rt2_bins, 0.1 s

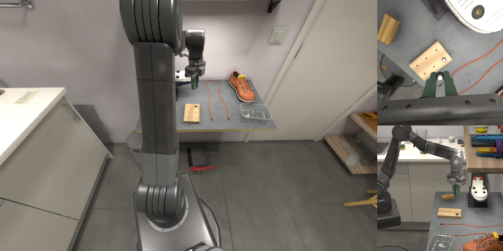R 510 -300 169, 0 0 -100, 53 -85 0, 15. Camera -96 -30 608, 61 -24 -75, -36 -93 0

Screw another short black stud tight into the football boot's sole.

0 138 127 133 128 128 142 255
